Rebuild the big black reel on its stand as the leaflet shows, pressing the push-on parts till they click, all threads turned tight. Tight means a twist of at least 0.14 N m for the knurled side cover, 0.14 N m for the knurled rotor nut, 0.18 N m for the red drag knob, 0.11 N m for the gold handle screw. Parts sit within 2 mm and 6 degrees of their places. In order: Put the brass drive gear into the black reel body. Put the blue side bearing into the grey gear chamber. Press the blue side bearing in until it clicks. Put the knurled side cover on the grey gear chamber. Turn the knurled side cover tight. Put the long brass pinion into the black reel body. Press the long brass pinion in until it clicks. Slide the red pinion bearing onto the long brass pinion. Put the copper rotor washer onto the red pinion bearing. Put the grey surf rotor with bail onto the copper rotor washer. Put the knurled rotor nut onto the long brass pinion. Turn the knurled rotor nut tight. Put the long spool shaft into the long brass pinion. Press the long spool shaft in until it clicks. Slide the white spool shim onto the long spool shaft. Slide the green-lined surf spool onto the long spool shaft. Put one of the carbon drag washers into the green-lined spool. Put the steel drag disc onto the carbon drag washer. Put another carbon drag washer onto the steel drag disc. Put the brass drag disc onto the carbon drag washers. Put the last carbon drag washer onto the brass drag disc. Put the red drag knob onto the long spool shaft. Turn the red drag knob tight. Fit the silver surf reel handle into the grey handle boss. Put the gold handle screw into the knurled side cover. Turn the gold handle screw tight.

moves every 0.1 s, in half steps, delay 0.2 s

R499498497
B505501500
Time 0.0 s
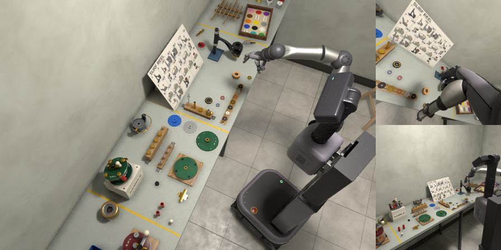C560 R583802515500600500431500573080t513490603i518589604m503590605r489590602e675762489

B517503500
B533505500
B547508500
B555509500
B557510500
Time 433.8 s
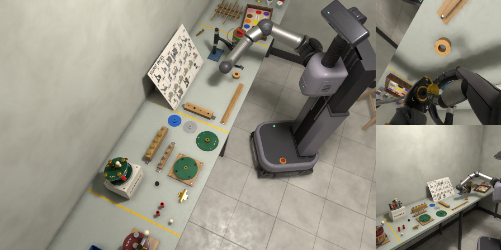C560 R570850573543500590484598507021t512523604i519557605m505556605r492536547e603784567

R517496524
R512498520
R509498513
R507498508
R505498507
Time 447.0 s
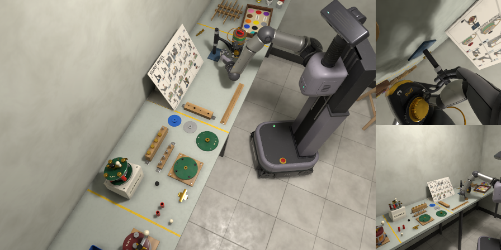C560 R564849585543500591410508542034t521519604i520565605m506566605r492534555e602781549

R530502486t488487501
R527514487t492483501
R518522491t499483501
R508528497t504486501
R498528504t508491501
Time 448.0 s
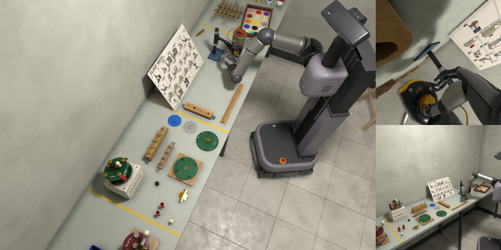C560 R567853583543500590410509543054t511499604i520565605m506566605r492534555e601783549

R488478510t500517500
R496472507t497518499
R506472501t493516499e509476509
R516474495t490509500e509476509
R523484489t490503500
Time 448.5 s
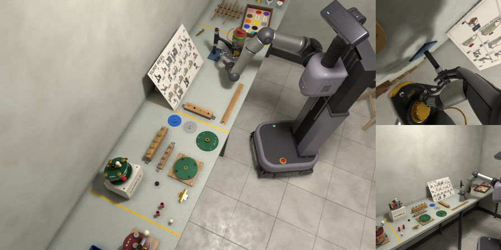C560 R564850585543500590410508543037t524516603i520565605m506566605r492534555e602782549

R526494489t490498501
R526502489t490493501
R525512490t493489502
R521520495t497485502
R512528499t501483503
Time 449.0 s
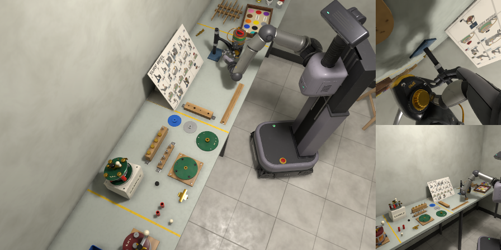C560 R567848583542500591410509542025t509527602i520565605m506566605r492534555e603778550

R503528504t506480503
R495526506t509477503
R491520509t516477503
R488512514t521478503
R488502514t526481503
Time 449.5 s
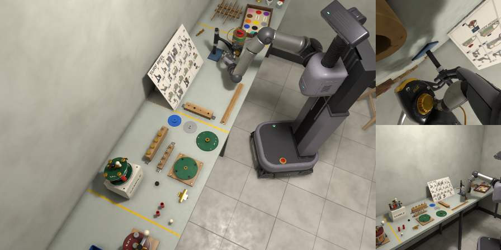C560 R567852583542499591410509542033t495520601i520565605m506566605r492534555e602781549

R491488518t522490501
R495484515t517499500
Rt512504500
R503496513t507508500
Rt505511500
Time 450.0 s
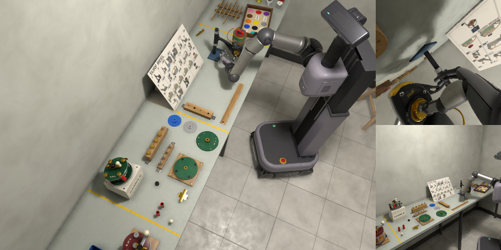C560 R564851583544500590410509543054t519498604i520565605m506566605r492534555e601782549

Rt501513501
Rt500515500
Rt498517500
Rt497518500
R505500512t498518500
R507492513t496518499
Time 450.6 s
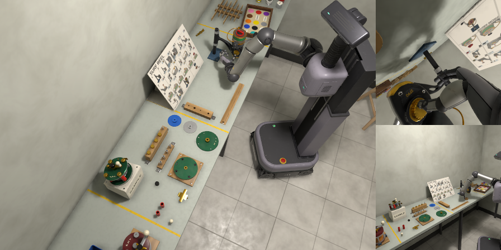C560 R564851583544500590411509544050t521503604i520565605m506566605r492534555e601782549

R510484512t495517499e506484510
R515480510t494515498e508478511
R521482506t493511499e509478509
R524490497t496498500e506484501
R525498486t498492501e504492497
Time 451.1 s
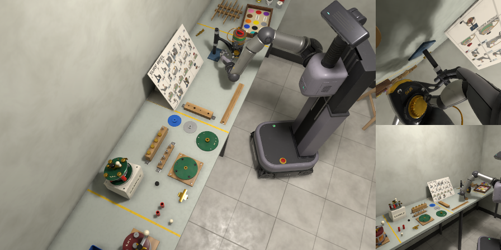C560 R565849584544500590410509544032t516520604i520565605m506566605r492534555e602780550

R523508485t499487501
R522518489t500484502
R516524490t502479503
R511528492t506475503
R503526495t510471504
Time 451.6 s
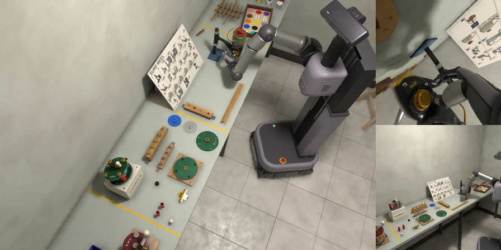C560 R568849584542500591410509542023t508530601i520565605m506566605r492534555e603779550

R495524497t513468503
R490518502t516466503
R487510503t521466502
R490500502t526468501
R493492501t530471499
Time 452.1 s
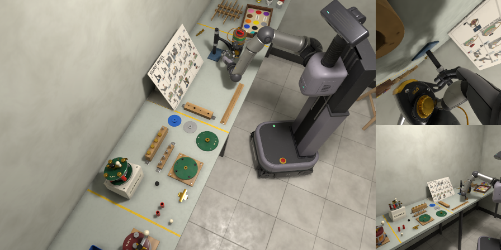C560 R566852585542500591410509542031t497522601i520565605m506566605r492534555e601782549

R502486496t530474498
R510482494t528477497
R519484489t525479496
R527488487t521481496e505488503
R533496483t519481496
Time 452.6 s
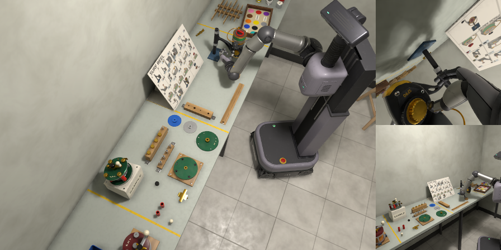C560 R563849585542500591410510542042t508511605i520565605m506566605r492534555e602780550

R538504483t515481496
R536514482t512480497
R532524485t512478498
R523532489t512479499
R512536499t514486499
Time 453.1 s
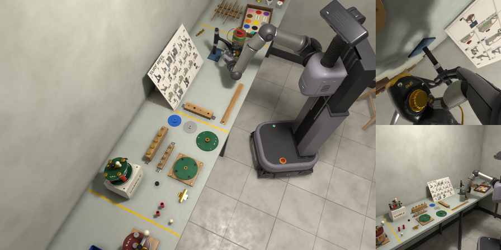C560 R566847584542500591409509542032t511521602i520565605m506566605r492534555e603778550

R492526507t503502500
R483518507t495510502
R480508508t494511503
R480498508t495509502
R480488508t495508501
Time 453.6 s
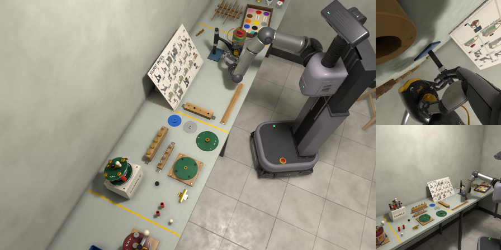C560 R568853583543500590410509543049t520504602i520565605m506566605r492534555e601782549

R483478507t493508500
R492472503t490507500
R503468499t488504499e508478511
R514474494t491500499
R521480490t494497500
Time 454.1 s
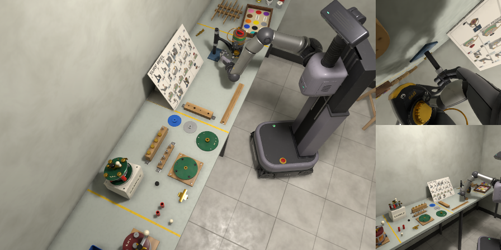C560 R564851585543500590410508543036t517517604i520565605m506566605r492534555e601782549

R524490488t497495500
R525498486t500494501
R523508489t502494501
R521516490t505493501
R516516486t507493501
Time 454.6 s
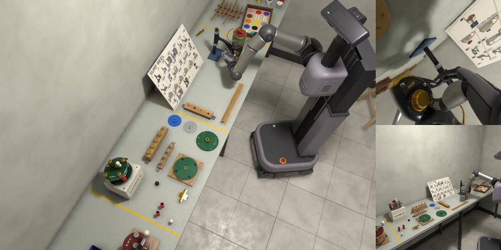C560 R567848584542500591410509542035t506518603i520565605m506566605r492534555e603778550

R515512479t510493501
R518506478t512495501
R521500477499500497500t510499501
R516496481487500473500t503502500
R511496488473500443500t499503500e514470534
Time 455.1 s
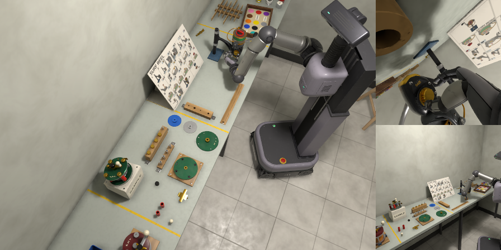C560 R570850580543500590410509543043t512510604i520565605m506566605r492534555e602779548

R504498496460500419500t497503500e518468558
R503498499455500408500
R500498500454500405500
R501498498454498405500t499501500e510500559
R504498502466498429500
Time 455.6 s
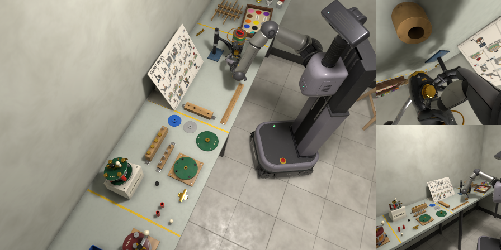C560 R572850578543500590421548538041t513512605i520565605m506566605r492534555e605775554

R505498507
R509498513492500485500
R507498513
R507498508
R504498504
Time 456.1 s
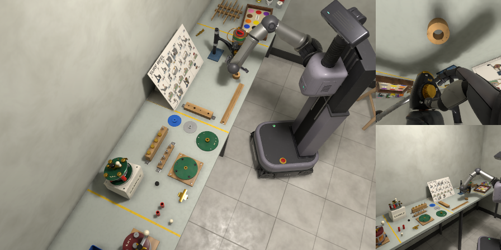C560 R573850580542500591450584523040t512513605i520565605m506566605r492534555e607774563

hold
hold
hold
Rt500505500i500495500m500496500
hold
Rt500505500m500496500
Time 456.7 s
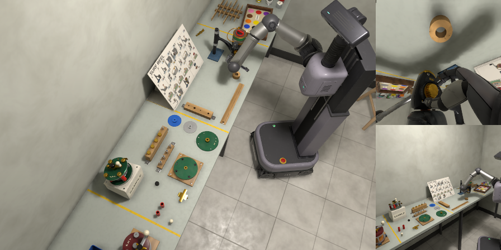C560 R574850581543500590451584523040t512513605i520565605m506566605r492534555e607774564

Rt500505500i500496501m500496501
Rt500504500i500496501m500496501
Rt500504500i500495500m500495500
Rt500500499i500493500m500494500
Ri500493500m500494500
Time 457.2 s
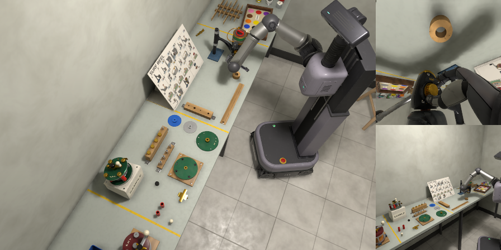C560 R574850581543500590451584523026t513520605i520558606m506559606r492534555e607774564

Rt500502500i500498500m500499500
Rt501512498i499496498m500497498r500500499
Rt502522494i498492496m499493496r500500497
Rt503527491i498487495m499489495
R501500498504500506500
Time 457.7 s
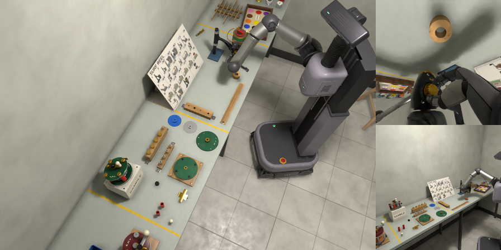C560 R574850581543500590450584523022t513521604i520555606m506556605r492534555e607774564

R501500498511500519500i498486495m500488495r500500498
R501500498515500532500t502525491r500500498
R501498498519500541500i498487496r500500498
R501498498520500544500e496496478
R501498498522500545500t506525491r500500498
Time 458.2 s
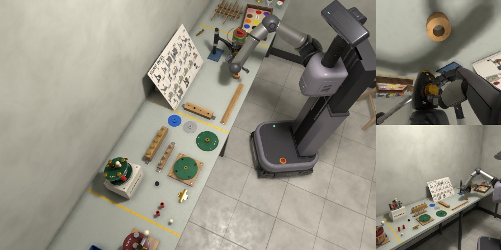C560 R574850581543500590442577527020t511522604i520554605m506555605r492534551e607774562

R498496499522500545500
R498496499524498546500
R498496499521498542500t510525491r500501498
R499496497517498533500
R501498498494500490500
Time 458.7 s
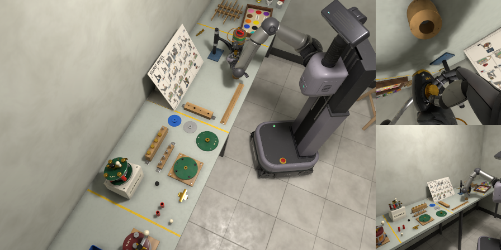C560 R574850581543500590422551537019t508522604i521553605m506556605r492534549e606773557

hold
Rt511525491r500501499
hold
hold
Rt506515496i498493498m499493498
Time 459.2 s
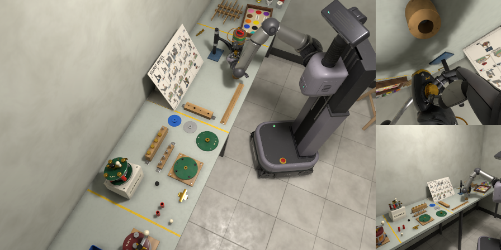C560 R574850581542500591423552536020t510522604i521554605m506555605r492536547e606773556

Rt500501500i500499500m500499500
Rt500499500i500501500m500501500r500499501
Rt500498500i500503500m500503500
Rt501497500i500504500m500504500
Rt501494500i500508500m500507500r500500502
Rt502492500i500509500m500507500r500499504
Rt502495500r500499505
Ri499503500r500499505
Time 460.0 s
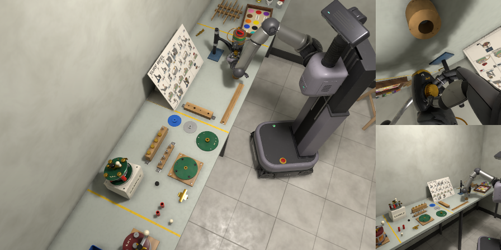C560 R574850581543500591423553536032t510516604i521561606m506562605r492535548e606773556

Rr500500504
Rt501500500r500500503
hold
hold
R496498487
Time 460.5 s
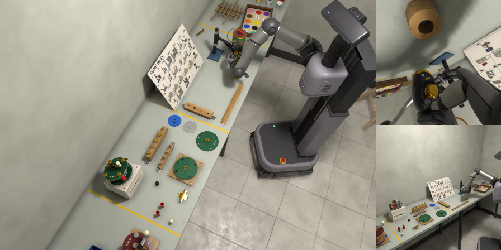C560 R574850581542500591423553536040t512513604i520565606m506565605r492534555e606773556

R489496470e493510487
R484488443e493510474
R483478422e494506463
R488468409e498498454
R492462406e502494452
R495464421e503494459
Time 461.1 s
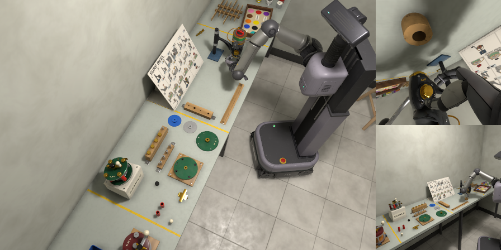C560 R571849574542500591423553536040t513513604i520565606m506565605r492534555e605774553

R499472441
R499482466
hold
hold
hold
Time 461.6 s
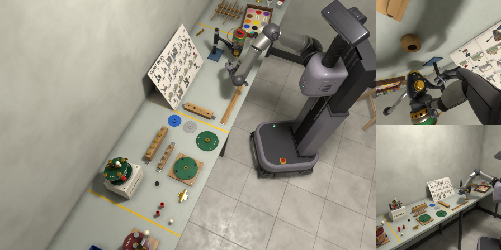C560 R570843559542500591423553536040t513513604i520565606m506565605r492534555e606773545

hold
hold
hold
hold
hold
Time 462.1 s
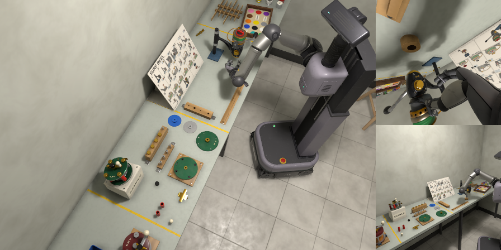C560 R570843559542500591423553536040t513513604i520565606m506565605r492534555e606773545

hold
hold
hold
hold
hold
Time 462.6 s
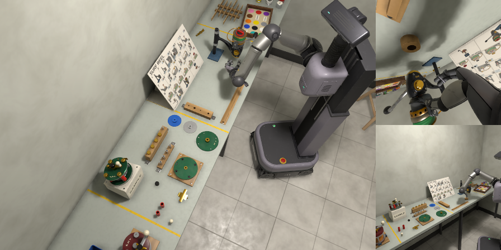C560 R570843559542500591423553536040t513513604i520565606m506565605r492534555e606773545

done
